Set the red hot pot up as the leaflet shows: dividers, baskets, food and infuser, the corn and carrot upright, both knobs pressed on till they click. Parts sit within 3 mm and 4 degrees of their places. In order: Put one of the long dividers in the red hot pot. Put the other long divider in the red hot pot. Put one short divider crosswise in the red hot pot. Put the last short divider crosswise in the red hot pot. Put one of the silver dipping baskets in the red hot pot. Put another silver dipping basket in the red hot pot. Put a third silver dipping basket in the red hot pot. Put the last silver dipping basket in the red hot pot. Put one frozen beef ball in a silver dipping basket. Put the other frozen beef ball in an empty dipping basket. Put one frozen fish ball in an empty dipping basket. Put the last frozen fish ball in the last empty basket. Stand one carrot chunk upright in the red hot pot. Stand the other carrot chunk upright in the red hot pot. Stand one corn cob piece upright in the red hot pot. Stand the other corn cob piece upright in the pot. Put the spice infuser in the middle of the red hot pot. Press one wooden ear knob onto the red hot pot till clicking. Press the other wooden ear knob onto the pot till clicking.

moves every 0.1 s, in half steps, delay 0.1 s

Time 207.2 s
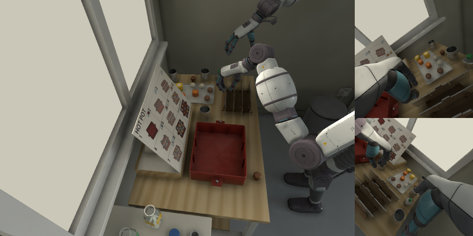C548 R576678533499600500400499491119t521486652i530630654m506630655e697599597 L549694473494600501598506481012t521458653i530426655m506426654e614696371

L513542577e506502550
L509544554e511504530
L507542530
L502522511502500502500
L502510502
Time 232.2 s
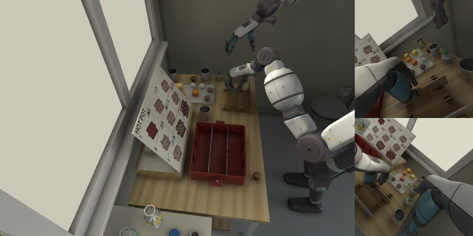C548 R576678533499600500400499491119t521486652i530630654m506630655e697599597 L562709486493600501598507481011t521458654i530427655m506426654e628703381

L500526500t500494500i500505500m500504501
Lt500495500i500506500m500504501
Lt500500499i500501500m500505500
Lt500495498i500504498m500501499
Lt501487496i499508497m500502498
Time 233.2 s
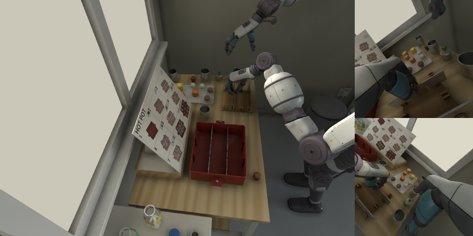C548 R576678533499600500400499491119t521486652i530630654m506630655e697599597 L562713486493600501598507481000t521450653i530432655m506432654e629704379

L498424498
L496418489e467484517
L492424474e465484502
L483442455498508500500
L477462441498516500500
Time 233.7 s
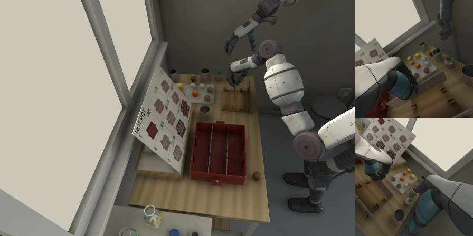C548 R576678533499600500400499491119t521486652i530630654m506630655e697599597 L562695484493600502598508481000t521450653i530433655m505432654e623701383

L479480444498526500500e470486424
L482488450500534500500e462480410
L484492453500538502500e469478408
L482496450500540500500
L479494446500540500500
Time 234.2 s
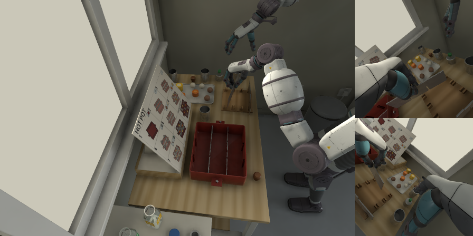C548 R576678533499600500400499491119t521486652i530630654m506630655e697599597 L557689470492600502590508458000t521450653i530433655m505432654e615697364

L478498439500540500500
L477500433500540502500
L474498429500540500500
L472500426500538500500
L472500426500538500500
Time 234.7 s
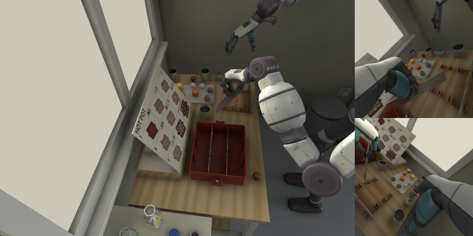C548 R576678533499600500400499491119t521486652i530630654m506630655e697599597 L551688454492600503569508429000t521450653i530433655m505432654e612689340

L474502427500540500500
L474500427500540500500
L474502429500540500500
L471500430500538500500
L474502435500538500500
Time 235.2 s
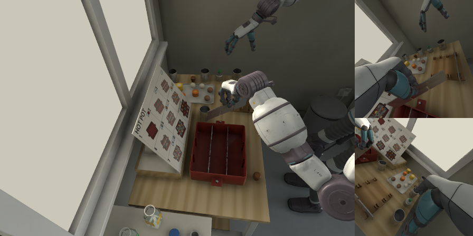C548 R576678533499600500400499491119t521486652i530630654m506630655e697599597 L544688436492600506540508409000t521450653i530433655m505432654e611678318

L477504441498540500500
L480502450498540500500
L481500456498538500500
L484502461498538500500
L486502463500538500500
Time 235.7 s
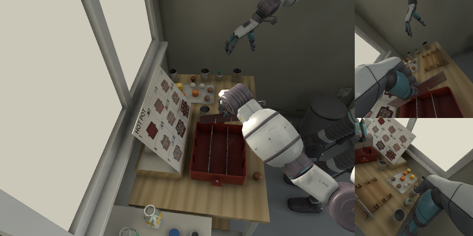C548 R576678533499600500400499491119t521486652i530630654m506630655e697599597 L538688421493600507506507400000t521450653i530433655m505432654e608668308

L482504452500530500500
L476508439498520500500
L476512437498510500500
L482518448
L491514470
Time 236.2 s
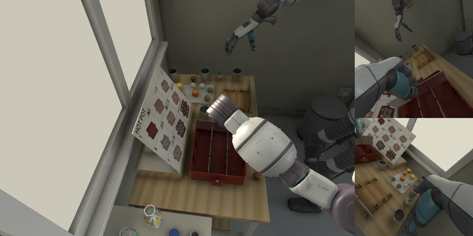C548 R576678533499600500400499491119t521486652i530630654m506630655e697599597 L533690408494600508482507402000t521450653i530433655m505432654e607663305

hold
hold
hold
L500508500498500500500
L498516500498498498500
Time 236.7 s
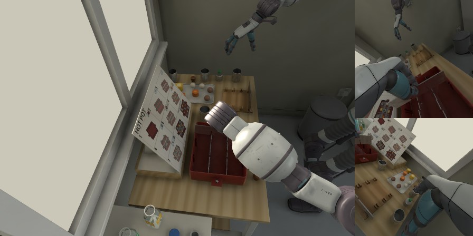C548 R576678533499600500400499491119t521486652i530630654m506630655e697599597 L532692404495600508482507402000t521450653i530433655m505432654e608663303

L500520500498498498500
L502516500
L502510500498500498500
L502506500499500496500
L500506500499500494500
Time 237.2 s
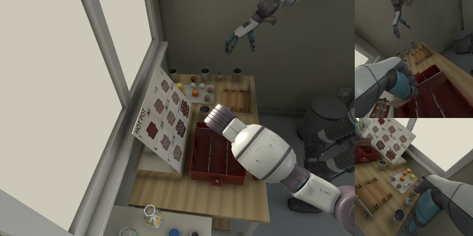C548 R576678533499600500400499491119t521486652i530630654m506630655e697599597 L532696404496600506483506402000t521450653i530433655m505432654e608664304

L498508500499500494500
L496506499499500494500
L496506501
L496508501500500498500
L498508500
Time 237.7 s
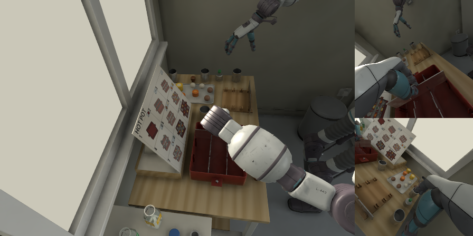C548 R576678533499600500400499491119t521486652i530630654m506630655e697599597 L532698404501600506484506402000t521450653i530433655m505432654e607664306

L500504500
hold
hold
L500502500
L498506498
L498510498
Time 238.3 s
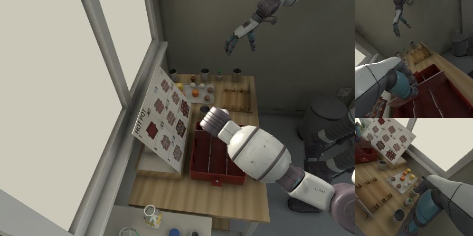C548 R576678533499600500400499491119t521486652i530630654m506630655e697599597 L532699404502600506484506402000t521450653i530433655m505432654e607665306

L500512500
L500514500
L500514500i500514494
L500510500
hold
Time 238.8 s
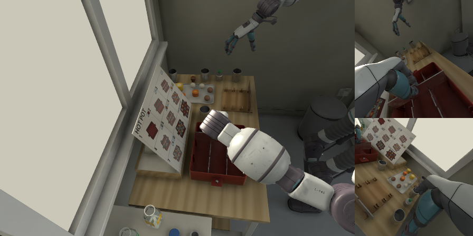C548 R576678533499600500400499491119t521486652i530630654m506630655e697599597 L531702404502600506484506402000t521450653i530433655m505432654e608666307

hold
hold
L500518500
L500538500
L502550500
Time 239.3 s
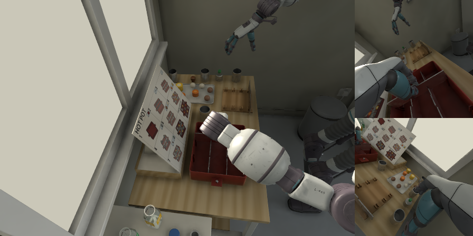C548 R576678533499600500400499491119t521486652i530630654m506630655e697599597 L531705404502600506484506402000t521450653i531433655m505432654e608666307

L500544500
L500534500
L500524500
hold
hold
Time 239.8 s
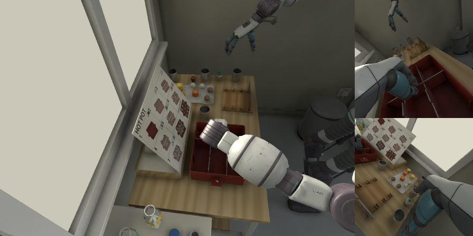C548 R576678533499600500400499491119t521486652i530630654m506630655e697599597 L531715404502600506484506402000t521450653i531433655m505432654e610670308

L500500500
hold
Lt501486495i499510496m501504498
Lt500495499i499503499m500501500
Lt500501500i500499500m499500500
Lm500499500
L500500500t500501500
Li500499500m500499500
Lt500502500i500497500m500497500
Lt500506500i500494500m500494500
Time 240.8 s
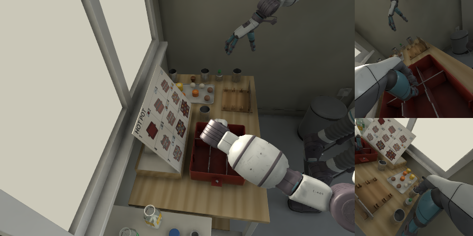C548 R576678533499600500400499491119t521486652i530630654m506630655e697599597 L531715404502600506484506402002t521453654i531431655m505430655e610670308

Li500496500m500496500
Li499498500
hold
hold
Lm501500500
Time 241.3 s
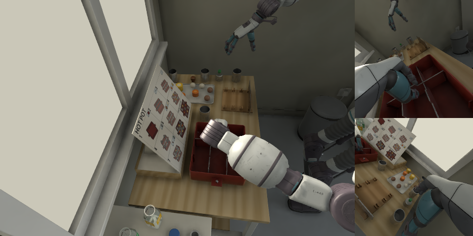C548 R576678533499600500400499491119t521486652i530630654m506630655e697599597 L531715404502600506484506402013t521459654i530426655m505425655e610670308

hold
hold
hold
L500496500
L500472500
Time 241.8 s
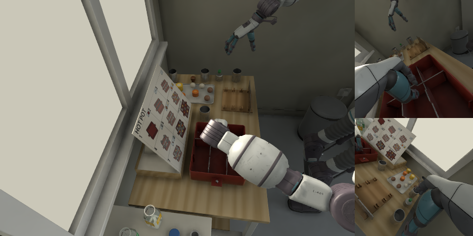C548 R576678533499600500400499491119t521486652i530630654m506630655e697599597 L531715404502600506484506402013t521459654i530426655m506425655e610670308

L502446502
L511436516
L523446532500498498500
L524466539500484498500
L524484539500470500500
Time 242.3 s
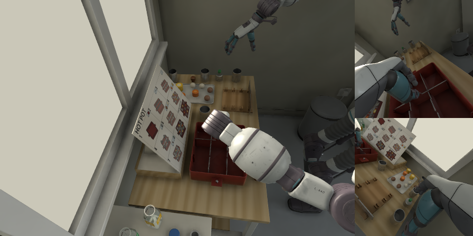C548 R576678533499600500400499491119t521486652i530630654m506630655e697599597 L534703407502600506484506401013t521459654i530426655m506425655e608667308

L531496544500462500500
L540498553502462500500
L546500565502462500500
L547500569500460502500
L547500571500460502500
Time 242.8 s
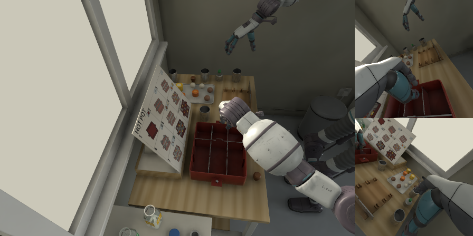C548 R576678533499600500400499491119t521486652i530630654m506630655e697599597 L542701420500600506516506401013t521459654i530426655m506425655e614672307

L547500571502462502500
L547500569502462500500
L547500569500460500500
L547500569500460502500
L547500571500462502500
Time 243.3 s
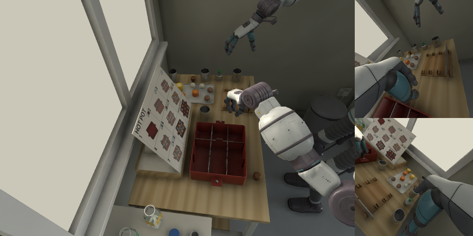C548 R576678533499600500400499491119t521486652i530630654m506630655e697599597 L554701438498600506549506413013t521459654i530426655m506425655e620684318

L547500571500462502500
L547500571500462502500
L547500569500462502500
L547500569500460500500
L547502571498460500500
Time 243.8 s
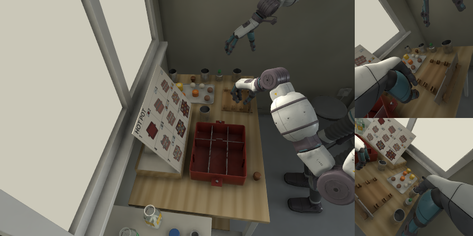C548 R576678533499600500400499491119t521486652i530630654m506630655e697599597 L566701456495600505576507436013t521459654i530426655m506425655e627698340

L547502571498462502500
L544500564498462502500
L539502557498462502500
L532504548498464500500
L528508541498468500500
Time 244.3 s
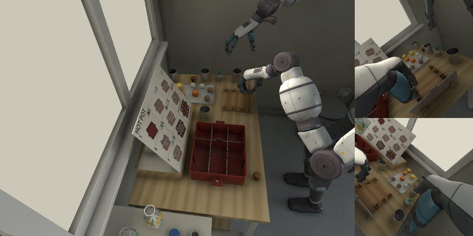C548 R576678533499600500400499491119t521486652i530630654m506630655e697599597 L578701473493600503594507467013t521459654i530426655m506425655e637707367

L526516539498480500500e518506550
L524524537
L514518523
hold
hold
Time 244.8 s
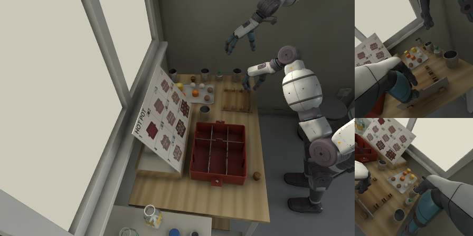C548 R576678533499600500400499491119t521486652i530630654m506630655e697599597 L584705482493600501598507482013t521459654i530426655m506425655e642708379

hold
L500520500
L500540500t500497500i500502500m500502500
L500550500t500493500i500506500m500505500
L500544500m500505500
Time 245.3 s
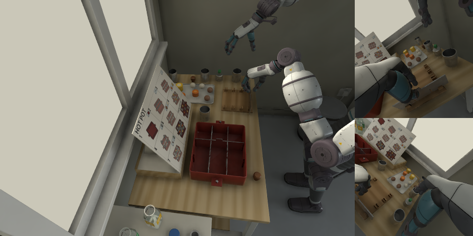C548 R576678533499600500400499491119t521486652i530630654m506630655e697599597 L584709482493600501598507481012t521458654i530426655m506426655e644709378

L500528500t500494500i500506500m500505500
Lt500495500i500505500m500505500
Lt500498499i500502499m500501500
L500502500t501491496i500506497m500502498
Lt502483493i499510495m500503497
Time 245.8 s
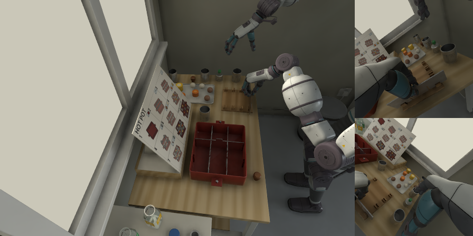C548 R576678533499600500400499491119t521486652i530630654m506630655e697599597 L584714482493600501598507481000t521453654i530432656m506432655e646710376

Lt502480492i499513495m500505497
L500496500t502481493
L500480500e488496502
L500460500
L500438500
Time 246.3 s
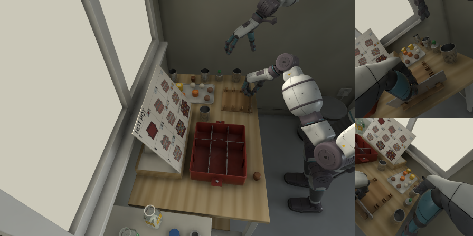C548 R576678533499600500400499491119t521486652i530630654m506630655e697599597 L584713482493600501598507481000t521450653i529433655m506432654e645709376

L500426498
L494420489e467490525
L486424475500502500500
L473442453500508500500
L464460437498514500500
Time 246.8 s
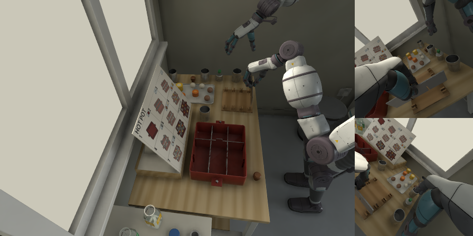C548 R576678533499600500400499491119t521486652i530630654m506630655e697599597 L583695480493600502598507481000t521450653i529433655m506432654e638707381

L466478435498526502500
L469488444498534502500e470486414
L469494442500538502500e470482404
L464494435500540500500
L458498424500540500500
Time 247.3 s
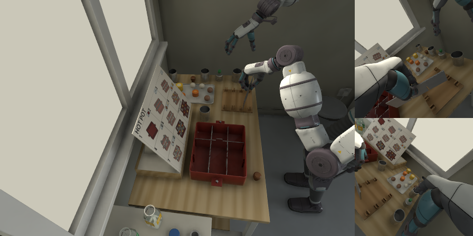C548 R576678533499600500400499491119t521486652i530630654m506630655e697599597 L574689464492600502590508458000t521450653i529433655m506432654e631704363

L453498417500540502500
L452500411500540500500
L451500408500538500500
L448500410500538500500
L450502410500540500500
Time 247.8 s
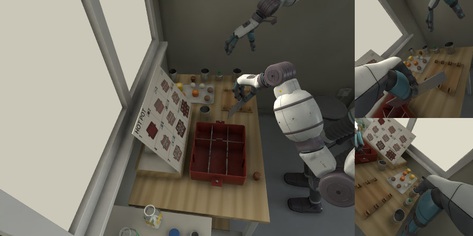C548 R576678533499600500400499491119t521486652i530630654m506630655e697599597 L562689443492600504569508429000t521450653i529433655m506432654e625695333

L448502410500540500500
L449500408500538502500
L449500408500538500500
L450502410498540500500
L450502412498540500500
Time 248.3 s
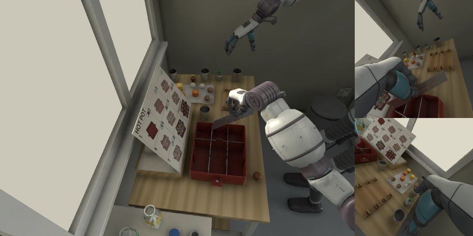C548 R576678533499600500400499491119t521486652i530630654m506630655e697599597 L549688420492600506540508409000t521450653i529433655m506432654e623679307

L451502417498538500500e488458463
L458502426500538500500
L466500439500540502500
L474502451498540502500
L475502455496538501500
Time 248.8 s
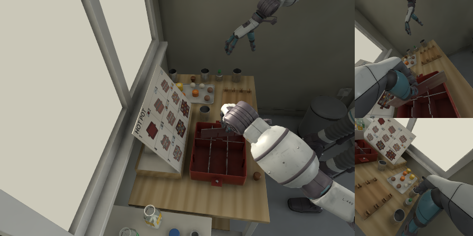C548 R576678533499600500400499491119t521486652i530630654m506630655e697599597 L538689400493599508505508400000t521450653i529433655m506432654e619668298

L468504448498528500500
L462506437498518500500
L466514437
L474518449
L487514471
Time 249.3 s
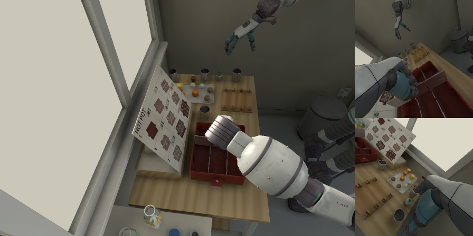C548 R576678533499600500400499491119t521486652i530630654m506630655e697599597 L530690386494600508483507402000t521450653i529433655m506432654e615663297

hold
hold
hold
L498508498500498498500
L498516498503496496500
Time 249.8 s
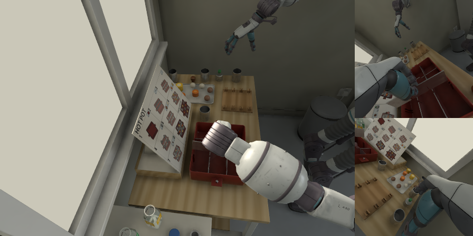C548 R576678533499600500400499491119t521486652i530630654m506630655e697599597 L528692382495600508483507402000t521450653i529433655m506432654e615662296

L500520498
L502516500
L502510500498500498500
L502506500
L500504500499500496500
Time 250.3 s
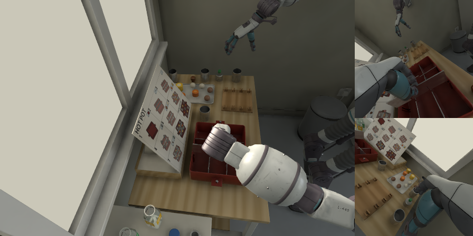C548 R576678533499600500400499491119t521486652i530630654m506630655e697599597 L528696382497600508485508401000t521450653i529433655m506432654e616664297

L498508502499500494500
L496508501499500494500
L496508501499500494500
L498508502
L498508500
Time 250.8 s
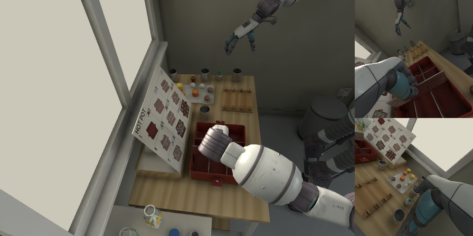C548 R576678533499600500400499491119t521486652i530630654m506630655e697599597 L528698382502600508485508401000t521450653i529433655m506432654e614664299

hold
Lt502483494i500513495
hold
L500500500
hold
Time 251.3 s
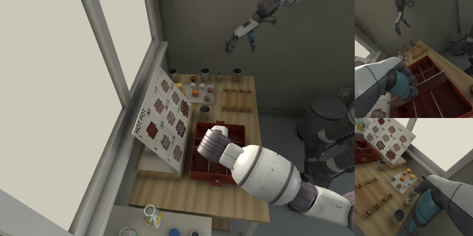C548 R576678533499600500400499491119t521486652i530630654m506630655e697599597 L527699382502600507485508401000t521451653i530433655m506432654e614664299

hold
L502502500500498500500
L502504500
L500504500
L498506500
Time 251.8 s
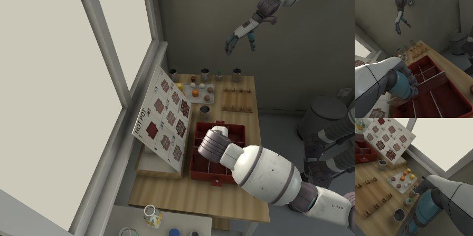C548 R576678533499600500400499491119t521486652i530630654m506630655e697599597 L528700382502600507486508401000t521451653i530433655m506432654e614665299

L500510500
L500514500
L500514500
L500510500
hold
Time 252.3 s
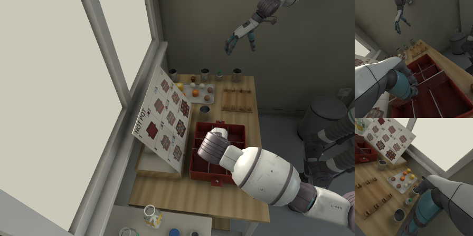C548 R576678533499600500400499491119t521486652i530630654m506630655e697599597 L527703382502600508486508401000t521451653i530433655m506432654e615665299

hold
hold
L504520501
L504540501
L504554501
L502558498
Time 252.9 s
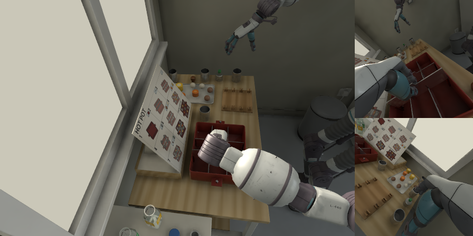C548 R576678533499600500400499491119t521486652i530630654m506630655e697599597 L527707382502600508486508401000t520450653i530433655m506432654e615666300

L500550500
L500538500500500500500t504483494
hold
L502516500
hold
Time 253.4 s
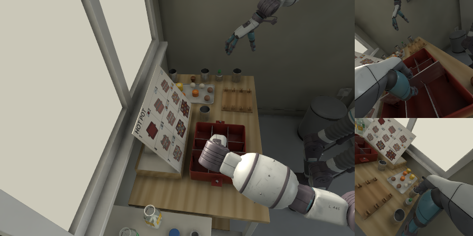C548 R576678533499600500400499491119t521486652i530630654m506630655e697599597 L527713382501600508486508401000t520451653i530434655m506432654e617669301

hold
L502504502
L502494502500500500500
L502488500503500505500
L502480500505500509500
L504478499506498511500
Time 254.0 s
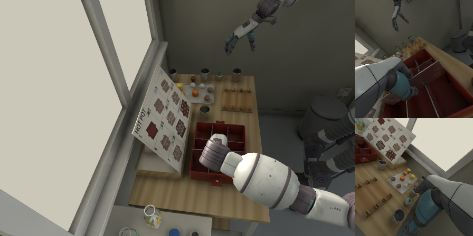C548 R575678533499600500400499491119t521486652i530630654m506630655e697599597 L527712382499600509486509401000t521451653i530433655m506432654e617669301

L504480499507498509500
hold
hold
hold
hold
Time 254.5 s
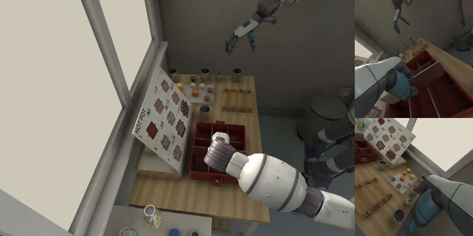C548 R576678533499600500400499491119t521486652i530630654m506630655e697599597 L527709382494599512487511402000t521451653i530433655m506432654e620669298

L500502500498500502500
L500506500498498502500
L500510500t505482494i499513494
L500514500
L498514502
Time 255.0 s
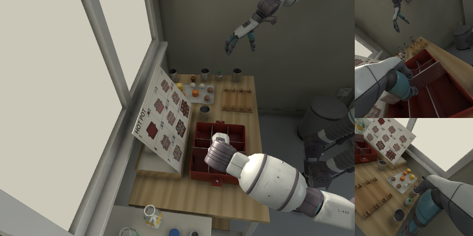C548 R576678533499600500400499491119t521486652i530630654m506630655e697599597 L527710382494599511487510401000t521451653i530434654m506432654e621669298

L500514502
L500508500
hold
L500500500
hold
L500504500
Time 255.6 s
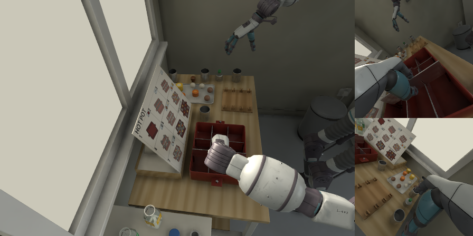C548 R576678533499600500400499491119t521486652i530630654m506630655e697599597 L527713382493599511487510401000t521451653i530433654m506432654e621670299

L500518500
L500536500
L500548500
L500546500
L502536500
